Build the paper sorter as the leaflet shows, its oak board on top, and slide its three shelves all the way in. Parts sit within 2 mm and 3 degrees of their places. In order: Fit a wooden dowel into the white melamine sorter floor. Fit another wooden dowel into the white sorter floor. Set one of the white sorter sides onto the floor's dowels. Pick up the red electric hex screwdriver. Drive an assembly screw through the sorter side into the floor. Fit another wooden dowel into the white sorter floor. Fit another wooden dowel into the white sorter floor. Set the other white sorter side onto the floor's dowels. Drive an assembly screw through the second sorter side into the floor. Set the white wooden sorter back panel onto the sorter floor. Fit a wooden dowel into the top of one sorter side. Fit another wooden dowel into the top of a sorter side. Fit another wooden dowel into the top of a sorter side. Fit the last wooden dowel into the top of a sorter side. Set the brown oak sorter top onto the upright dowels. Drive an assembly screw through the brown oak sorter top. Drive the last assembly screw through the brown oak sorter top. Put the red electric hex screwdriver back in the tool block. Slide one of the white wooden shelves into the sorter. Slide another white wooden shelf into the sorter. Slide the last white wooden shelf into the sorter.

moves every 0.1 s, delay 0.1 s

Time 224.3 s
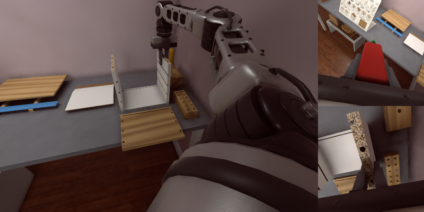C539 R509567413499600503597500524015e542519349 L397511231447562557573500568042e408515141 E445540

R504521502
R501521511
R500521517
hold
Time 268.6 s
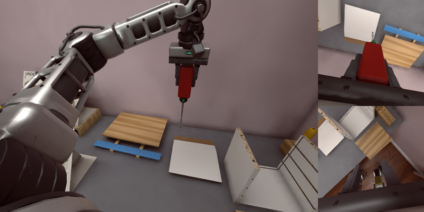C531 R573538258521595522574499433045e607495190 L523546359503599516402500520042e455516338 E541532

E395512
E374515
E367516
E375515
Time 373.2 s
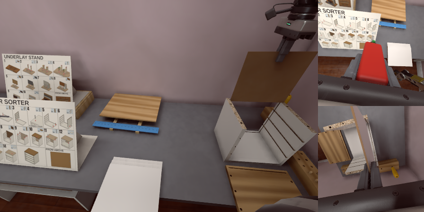C538 R612545372501600499510500599002e601511304 L392536293516582554596500472042e376520198 E475539

R502504500
hold
R502505500500500502500
R502504499
R502502499
R502499500
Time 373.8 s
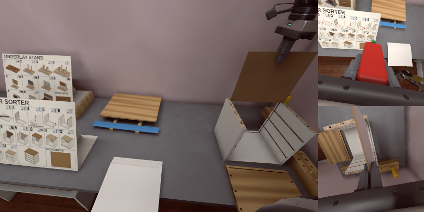C538 R612545372501600500510500600002e601511304 L392536293516582554596500472042e376520198 E475539

R502494500
R501489500
R500488499
R500491499
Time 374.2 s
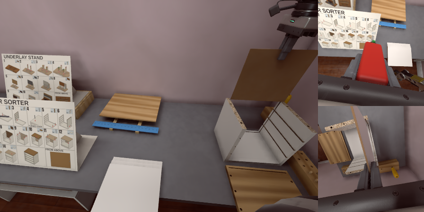C538 R612543371499600499510501599002e600510304 L392536293516582554596500472042e376520197 E475539

hold
hold
hold
R499503502500499502500
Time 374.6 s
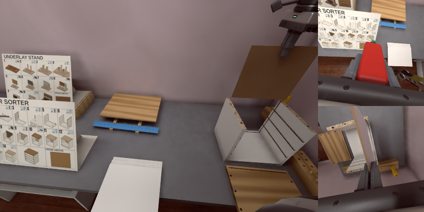C538 R612541371499600499510501599002e599509305 L392536293516582554596500472042e376520197 E475539

R498506503501499504500
R499507503501499504500
R501507501
R503505499500500501500
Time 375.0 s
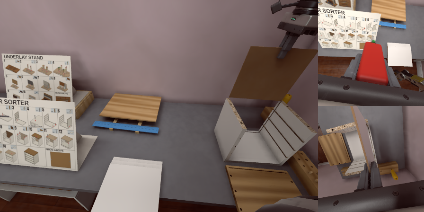C538 R612543372495600500509500600002e599510305 L392536293516582554596500472042e376520197 E475539

R503503499500500501500
R503501499
R503501499
R502500498
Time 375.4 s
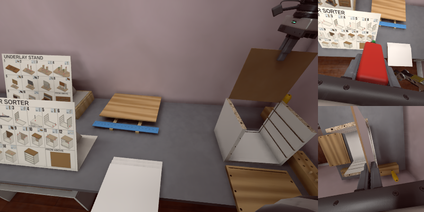C538 R613544372494600500508500600002e599511305 L392536293516582554596500472042e376520197 E475539

hold
hold
R501500501
R501500503
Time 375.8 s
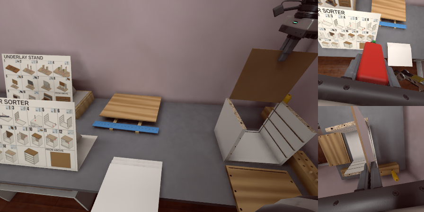C538 R614545372494600501509500600002e600511305 L392536293516582554596500472042e376520198 E475539

R500500504
R500499501
R500499499501500499500
R501500498
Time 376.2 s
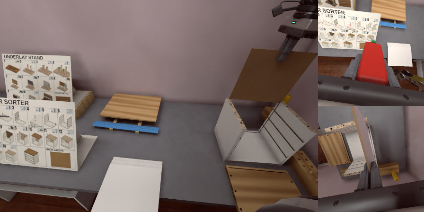C538 R614545373494600500509501600002e598510306 L392536293516582554596500472042e376520197 E475539

R501501499501500499500
R501501500500500499500
R500501500500500498500
R499501499500499498500
